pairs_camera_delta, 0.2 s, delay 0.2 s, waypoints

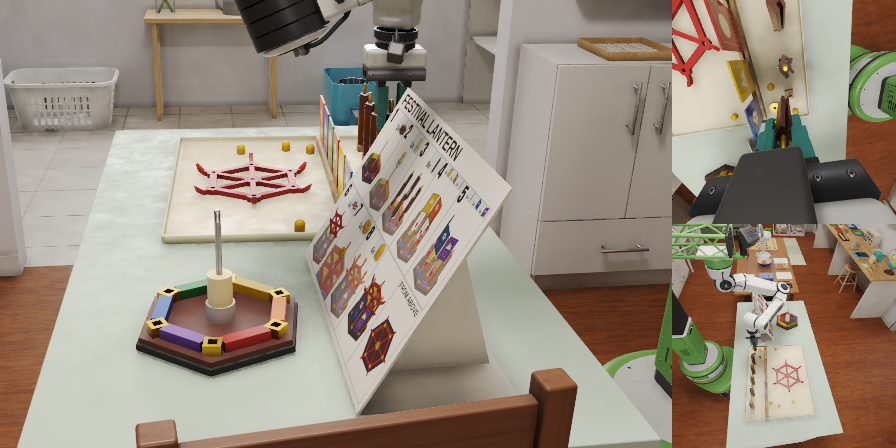R 91 -169 1371, -3 92 40, 99 -3 13, 22. Base. Camera 557, 2 -92 -39

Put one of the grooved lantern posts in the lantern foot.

position x=-48 y=-58 z=-46 rotation rx=-0.4 ry=-5.0 rz=-2.1 grip=-22 | base forward=+0 left=+0 turn_left=+0.0
